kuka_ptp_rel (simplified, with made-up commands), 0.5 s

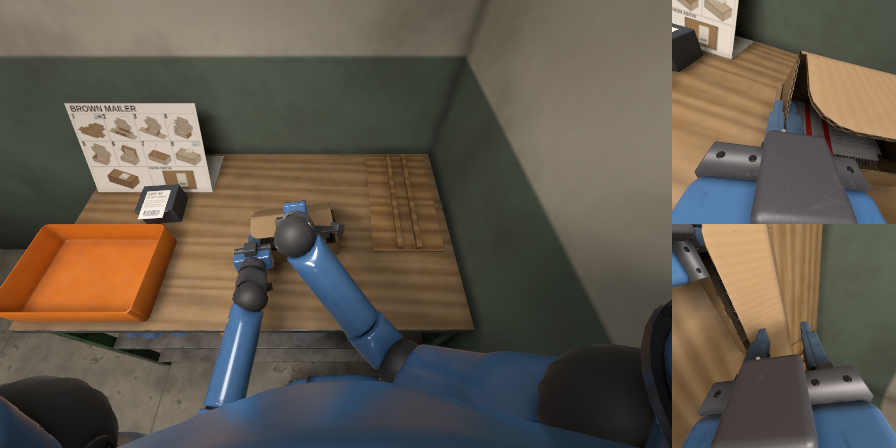R joints -43 13 113 -26 -87 -60, 528 72 1032, 71 7 -70, 70 6 71, 46. L joints -7 -15 106 -38 -22 41, 547 206 923, 96 10 -27, 12 -99 2, 6. Torso joints 711. Base. Head -3 56. Camera 99 -3 1625, 56 -3 -83, -5 -100 0

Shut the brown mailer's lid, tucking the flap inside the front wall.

R: PTP_REL {A1 5.33, A2 8.57, A3 -11.34, A4 10.84, A5 -10.61, A6 -2.64}
R: GRIP(46.0)
L: PTP_REL {A1 -0.03, A2 -0.06, A3 0.09, A4 -0.04, A5 -0.03, A6 0.03}
L: GRIP(0.1)
